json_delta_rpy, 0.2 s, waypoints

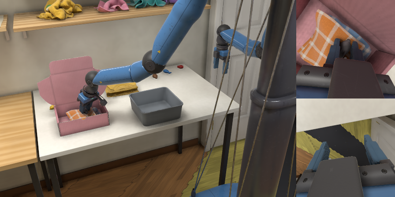R 498 -192 903, 0 0 -100, 100 0 0, 81. L 492 612 831, 41 22 -89, 47 -88 0, 27. Base. Camera -831 763 1584, 82 -31 -48, -37 -93 -3

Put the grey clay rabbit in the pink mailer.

{"right": {"position": {"x": -0.1, "y": -0.2, "z": 0.0}, "rotation": {"roll": 0.0, "pitch": -0.1, "yaw": 0.0}}, "left": {"position": {"x": 0.3, "y": 0.1, "z": 1.6}, "rotation": {"roll": 0.3, "pitch": 0.0, "yaw": 0.0}, "grip": 0.42}, "base": {"forward": 0.1, "left": -0.2, "turn_left": 0.0}}
